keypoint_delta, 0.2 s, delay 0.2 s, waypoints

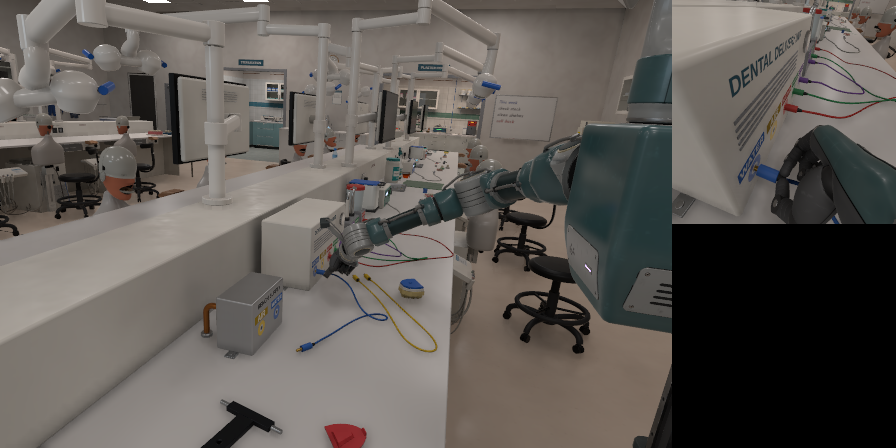R -1 483 1141, -49 86 14, 29 0 96, 0, tips 17 35 106, 19 52 109, 6 45 64, -10 42 57, -22 42 52. Base. Camera 1385, 2 27 96, 100 -6 0

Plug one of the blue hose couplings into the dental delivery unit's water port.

R488498498499500496501500504t501507497i502492495m500500500r500500500l500500499 B500500500
